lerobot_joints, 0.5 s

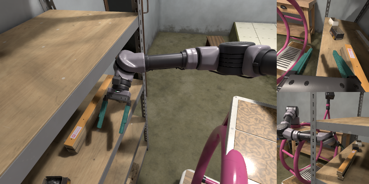R joints -43 112 95 78 149 -87 -57, 130 531 89, -84 -14 -52, -19 98 6, 72. Camera -80 273 560, 61 37 -70, 45 -89 -7
{"j1.pos": -42.6, "j2.pos": 112.2, "j3.pos": 95.3, "j4.pos": 77.7, "j5.pos": 149.4, "j6.pos": -86.8, "j7.pos": -57.4, "grip.pos": 90}

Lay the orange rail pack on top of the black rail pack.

{"done": true}
